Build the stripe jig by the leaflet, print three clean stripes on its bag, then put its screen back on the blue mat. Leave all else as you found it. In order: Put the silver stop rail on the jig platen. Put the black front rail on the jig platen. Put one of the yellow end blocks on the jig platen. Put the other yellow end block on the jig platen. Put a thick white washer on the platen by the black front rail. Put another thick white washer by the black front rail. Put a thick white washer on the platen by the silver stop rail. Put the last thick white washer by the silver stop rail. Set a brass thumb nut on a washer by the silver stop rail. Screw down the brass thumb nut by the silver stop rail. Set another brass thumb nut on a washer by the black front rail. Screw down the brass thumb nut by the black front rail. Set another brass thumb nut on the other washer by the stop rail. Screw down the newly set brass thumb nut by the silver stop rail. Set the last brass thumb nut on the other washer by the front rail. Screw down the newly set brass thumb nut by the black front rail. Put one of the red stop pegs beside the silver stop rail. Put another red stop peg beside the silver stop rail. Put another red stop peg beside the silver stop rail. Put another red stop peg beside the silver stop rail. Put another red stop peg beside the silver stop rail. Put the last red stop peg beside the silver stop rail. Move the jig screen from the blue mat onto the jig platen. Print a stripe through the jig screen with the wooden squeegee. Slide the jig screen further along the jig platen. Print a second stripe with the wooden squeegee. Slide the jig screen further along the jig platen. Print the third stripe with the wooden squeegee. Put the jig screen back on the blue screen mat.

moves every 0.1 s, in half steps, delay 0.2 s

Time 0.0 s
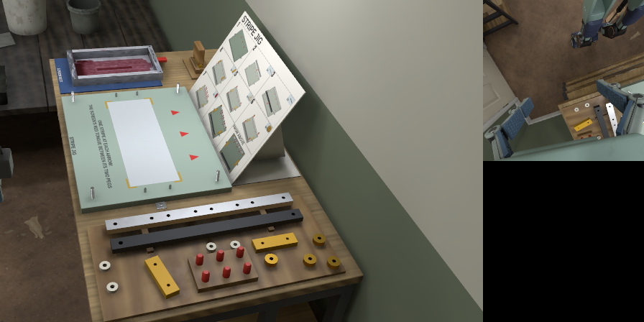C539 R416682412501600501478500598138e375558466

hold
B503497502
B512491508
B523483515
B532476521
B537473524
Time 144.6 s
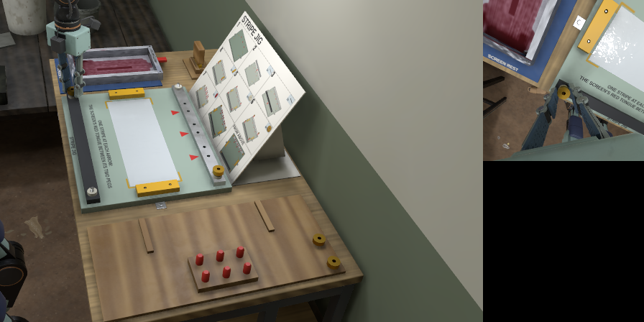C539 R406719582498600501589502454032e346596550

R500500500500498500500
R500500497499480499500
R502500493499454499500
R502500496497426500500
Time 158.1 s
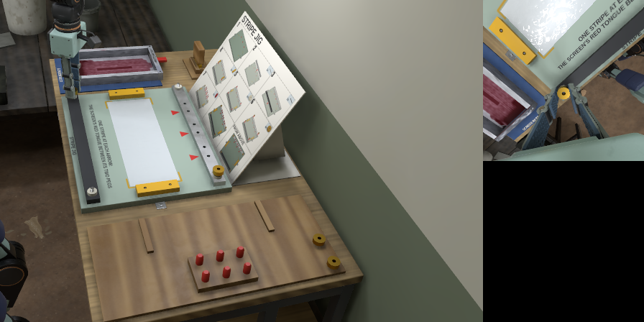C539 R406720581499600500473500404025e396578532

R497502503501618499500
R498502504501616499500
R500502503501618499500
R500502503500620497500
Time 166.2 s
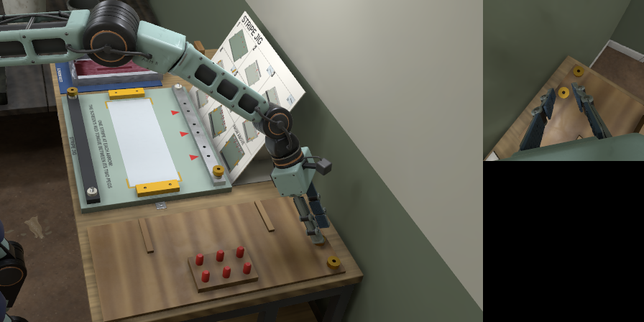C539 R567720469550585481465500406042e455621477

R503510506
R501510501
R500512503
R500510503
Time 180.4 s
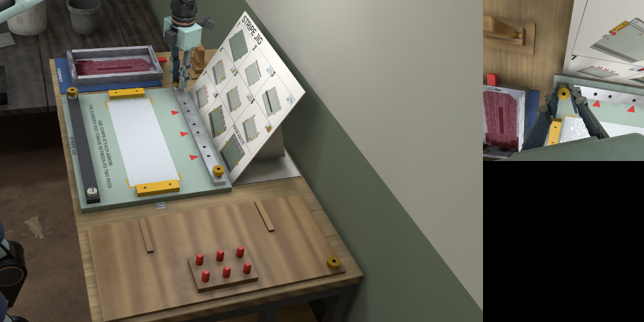C539 R477719607498600502569503428025e414626550

R500500500500500500513
hold
hold
hold
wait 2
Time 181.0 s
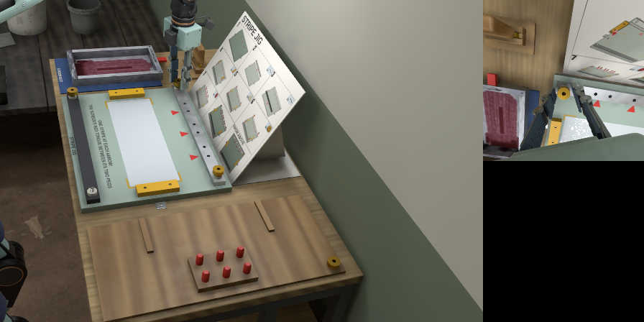C539 R477719607498600502569503428039e414626550

R499500499499484499500
R497500500497460500500
R497500500499434501500
R499502499500410500500
R500500500500394500500
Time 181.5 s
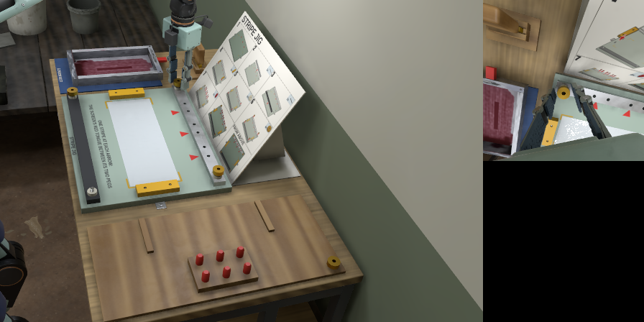C539 R476719607498600501579502438039e414627550

R499500501499390501500
R500502500499392501500
R501500499499390501500
R500498500500390500500
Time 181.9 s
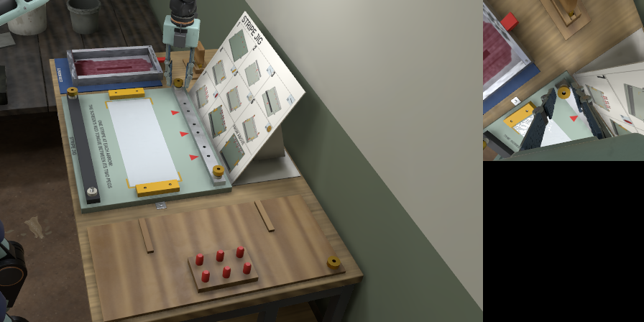C539 R476719607498600500600502508039e417627549

R500500500499392501500
R500500500499390501500
R500502500499392501500
R500500500500388503500
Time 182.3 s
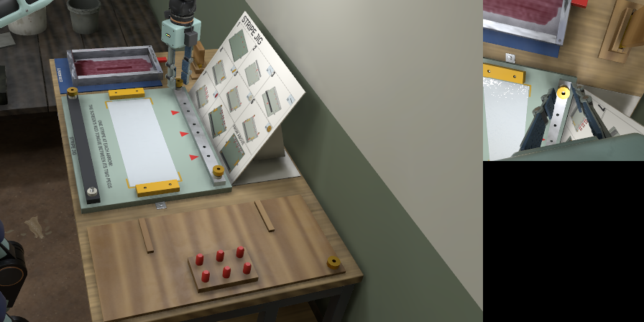C539 R476719607499600498561502579039e418627548

R500498500500390503500
R500498500500390500500e497486503
R500500500500392500500
R500500500500390500500
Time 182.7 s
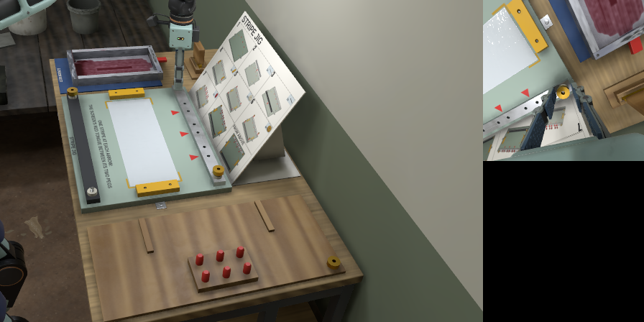C539 R476719607500600498482502598039e419625546

R501500499499388501500
R500498500499390501500
R499500501500390500500
R499502501500388500500
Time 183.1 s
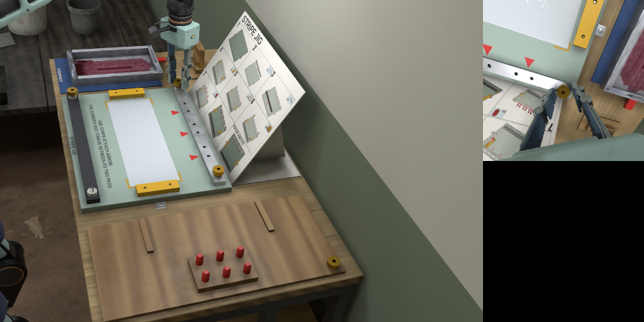C539 R476719607502600499416502554039e419622546

R500500500499388501500
R501500501499390501500
R500500500500392500500
R500500500500392500500
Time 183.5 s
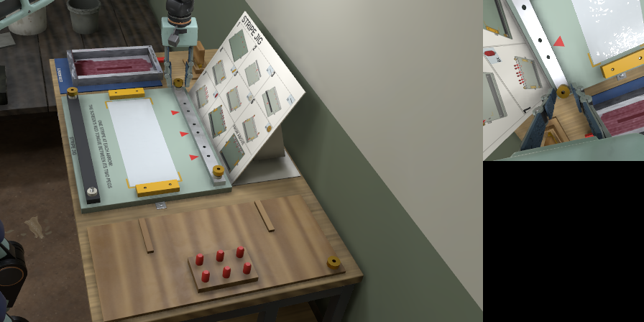C539 R476719607502600501404502473039e422620543

R500498500500388500500
R500500500499392501500
R500500500499390501500
R500502500500392500500
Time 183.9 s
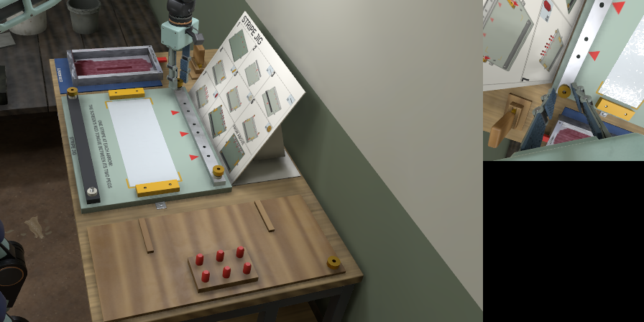C539 R476719607501600502455502411039e425619540

R500500500500392500500
R499500501499402501500
R500500500499420501500
R500502500500448500500
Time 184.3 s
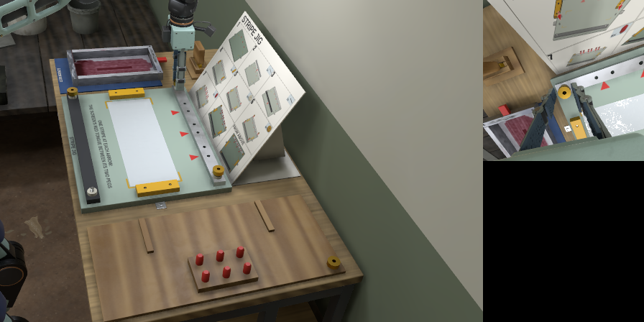C539 R476719607499600502535502406039e428622538

hold
R500500500500496500461
R500500500500500500500
R500500500
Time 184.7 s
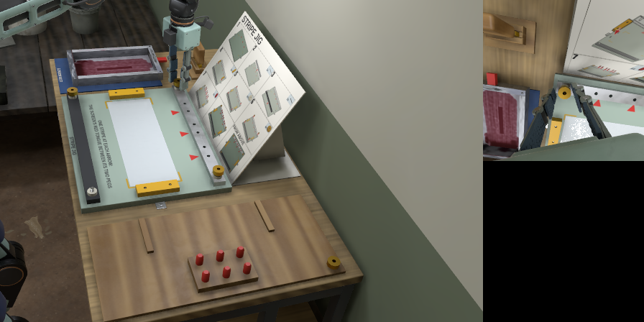C539 R476719607498600501569502428039e429623537

hold
hold
hold
hold
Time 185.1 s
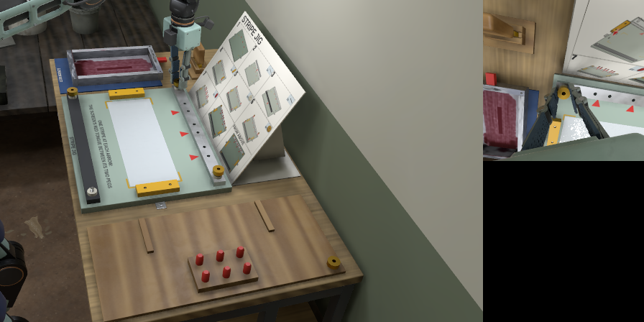C539 R477719607499600501570502428026e430623537

hold
R497500503501526501500
R497500503501554501500
R497500503500580500500
R497500503501602499500e487486512
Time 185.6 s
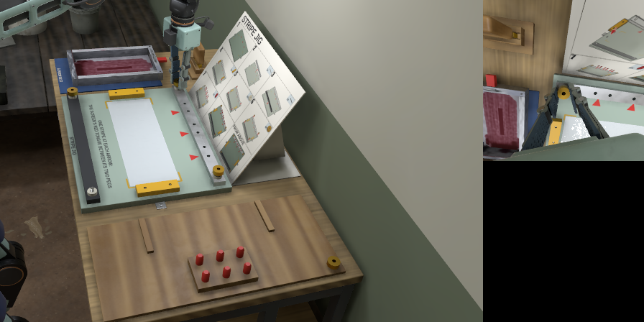C539 R477719607499600501564502423025e429623537

R497500503503610500500
R496500504501614499500
R497500505501612499500
R497500505501614499500
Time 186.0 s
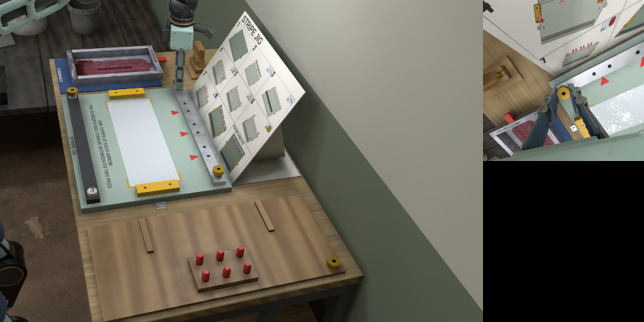C539 R477719607499600501500501400025e427621539

R497500505503614497500
R497500505503612497500
R500500506503612497500
R500500506503610497500
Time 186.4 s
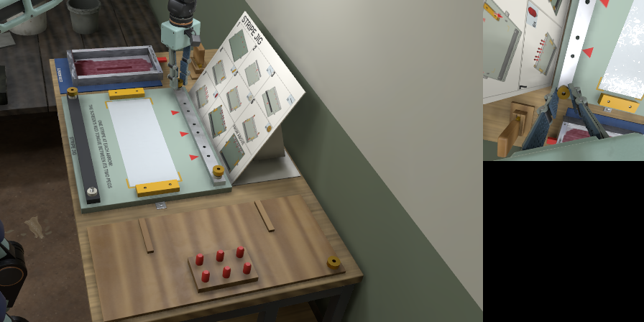C539 R477719606501600501426501432025e424620541

R500500506502614496500
R500500506502612496500
R500500506502614496500
R501500504502612496500
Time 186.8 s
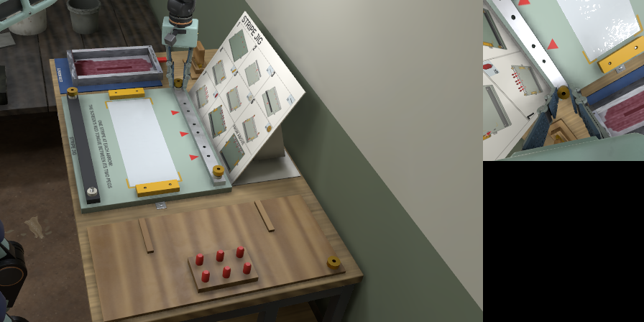C539 R476719606501600499400501509025e422621544

R501500504500610494500
R501500504499612496500
R503500503500610497500
R503500503500610497500e486516515
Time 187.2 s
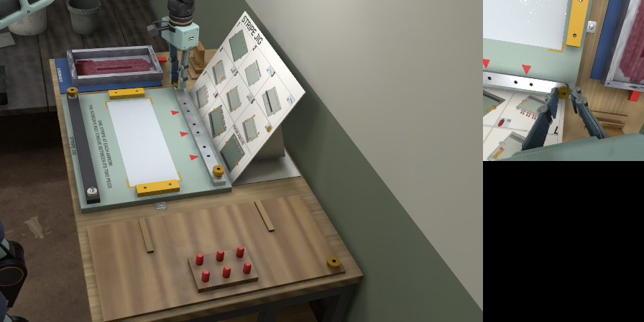C539 R476719607500600499440501580025e420623546

R503500503499610496500
R503500503499612496500
R503500500499614499500
R503500500499610499500
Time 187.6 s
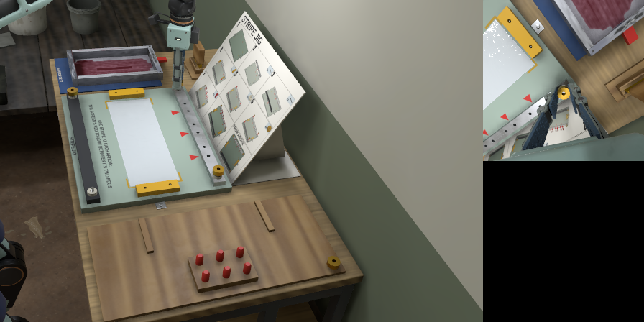C539 R476719607499600498517502598025e418626548

R503500500499610499500
R501500499500610497500
R501500499500610497500
R500500500499612499500
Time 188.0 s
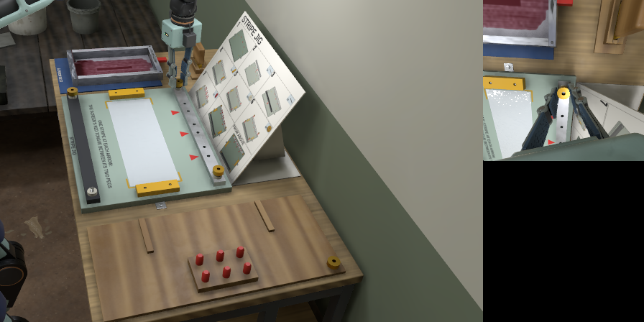C539 R476719607498600499585503552025e417628548

R500500500499612499500
R499500499500608497500
R499500499500588497500
R499500499499566499500
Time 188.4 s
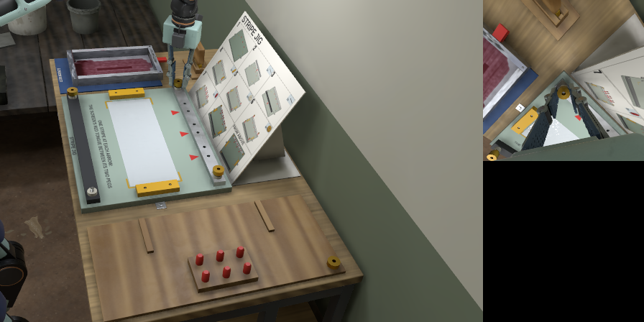C539 R476719607497600501596503472025e416628549

R497500500499538499500
hold
R497500500
hold
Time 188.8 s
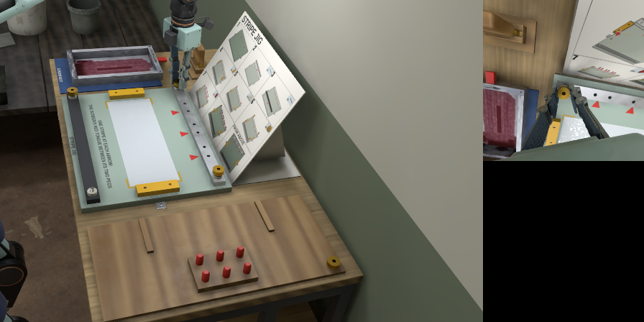C539 R477719607498600502570502429025e414626550

R497500500500500500513
hold
hold
hold
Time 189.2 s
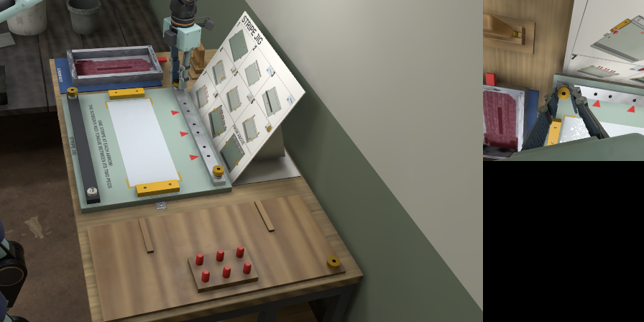C539 R477719607498600502569503428026e414626550

R501500499497494500500
R500500500499474501500
R500500500500448500500e503506503
R501500499500422500500
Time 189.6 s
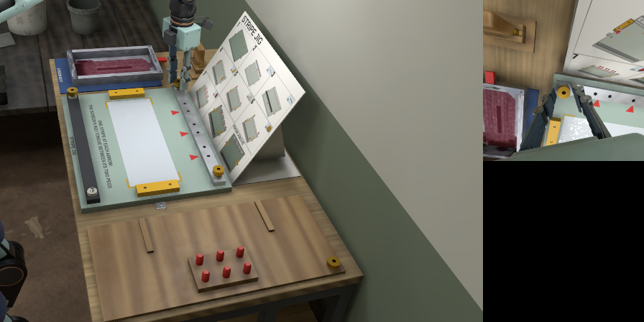C539 R476719607498600501573502431039e414627550

R500500500500400500500
R501500501499392501500
R501498501499390501500
R500500500499388501500
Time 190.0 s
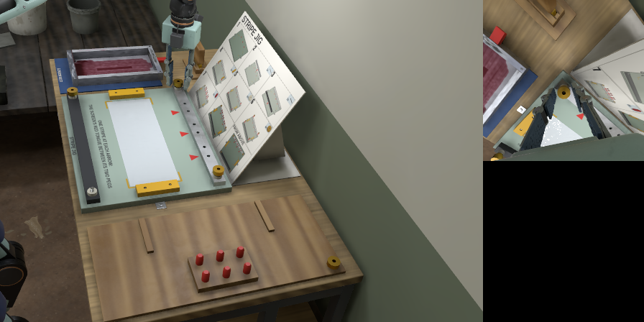C539 R476719607498600500599502487039e415627550

R500500500501390501500
R500500500500390503500
R500500500499392501500
R500502500500390500500
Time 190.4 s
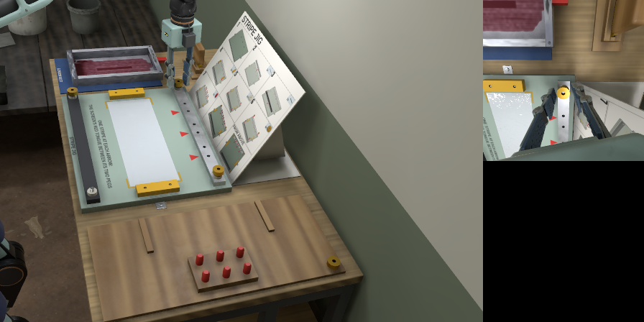C539 R476719607498600499576502565039e417627548

R500500500500390500500
R500500500499390501500
R500500500499390501500
R500498500500390500500e500484500
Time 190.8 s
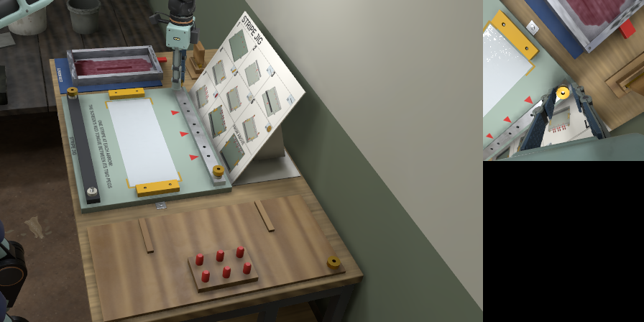C539 R476719607500600498503502600039e418626547

R500498500500390500500
R499500501499388501500
R500500500499388501500
R500500500500390500500
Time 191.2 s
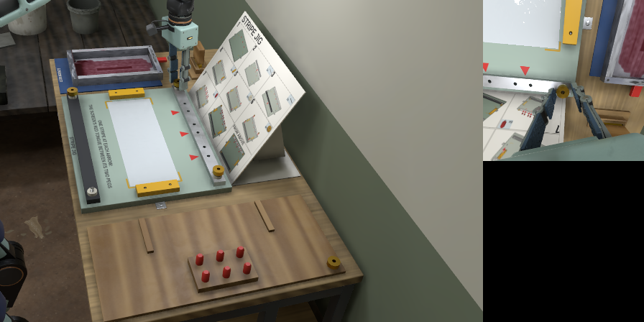C539 R476719607502600499429502570039e418623547

R500500500500392500500
R500500500499390501500
R500500500499388501500
R500500500500392500500
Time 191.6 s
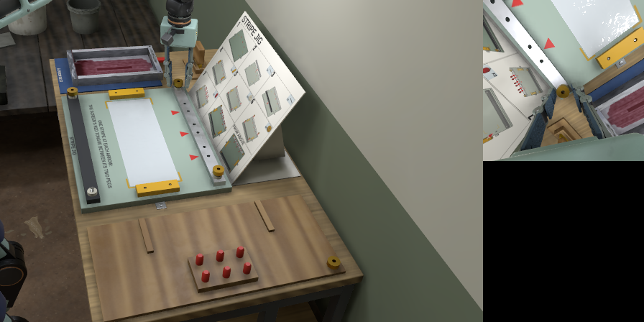C539 R476719607502600501400502494039e421620544

R500500500500390500500
R500500500499390501500
R500500500499390501500
R499500501500390500500
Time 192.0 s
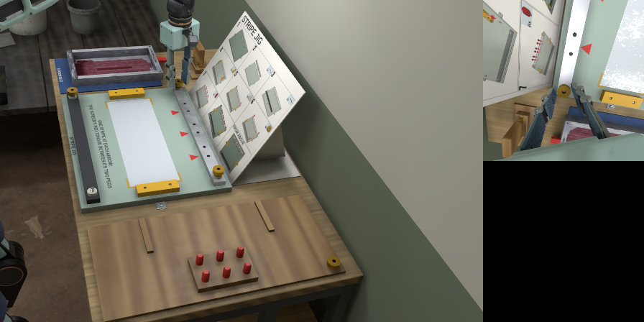C539 R476719607501600502437502422039e424620541

R500500500500390500500e507504493
R500500500500388500500
R500502500500396500500
R500500500500410500500
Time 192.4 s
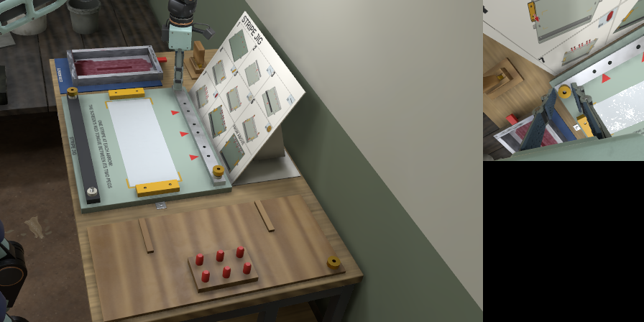C539 R476719607499600502515502401039e427621539

R500500500499434501500
R500500500499462501500
R500500500500488500461
hold
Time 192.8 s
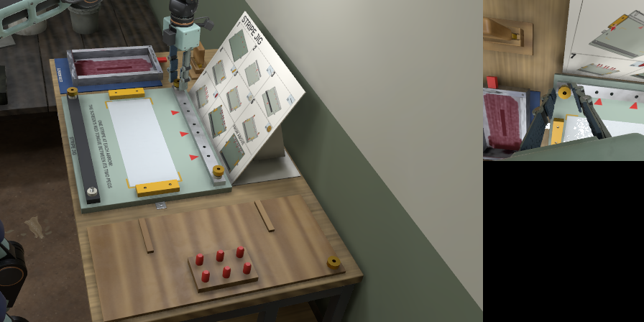C539 R476719607498600501566502425039e429623538

hold
hold
hold
hold
